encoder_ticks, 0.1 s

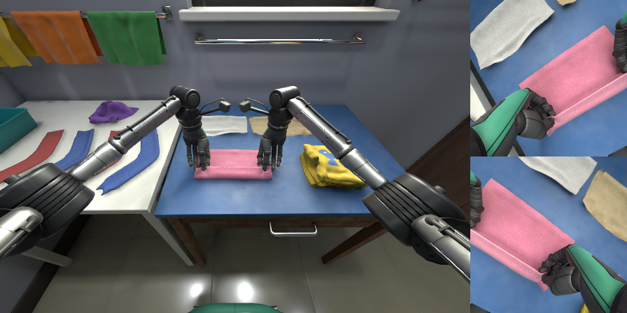R joints 70 19 -47 71 56 -107 39, 544 -99 782, -69 8 -72, 73 0 -69, 0, tips 17 43 123, 29 53 125, 5 55 125, -12 49 122, -27 51 109. L joints 75 23 -57 71 64 -103 42, 544 102 783, -69 -7 -72, -73 0 69, 0, tips 15 -45 122, 23 -57 126, 4 -56 125, -12 -50 122, -27 -52 109. Torso joints 164. Base. Head 0 33. Camera 188 0 1205, 69 0 -72, 0 -100 0
2843,2264,1508,2858,2688,830,2496,0,17,43,123,29,53,125,5,55,125,-12,49,122,-27,51,109,2900,2306,1403,2861,2782,875,2527,0,15,-45,122,23,-57,126,4,-56,125,-12,-50,122,-27,-52,109,164,0,0,2048,2047,2424

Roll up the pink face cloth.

2840,2265,1510,2858,2693,822,2496,0,20,74,105,20,37,117,5,44,120,-12,49,122,-27,51,109,2897,2307,1404,2862,2787,867,2528,0,20,-74,105,20,-36,116,5,-46,120,-12,-51,121,-27,-52,109,164,0,0,2048,2047,2424
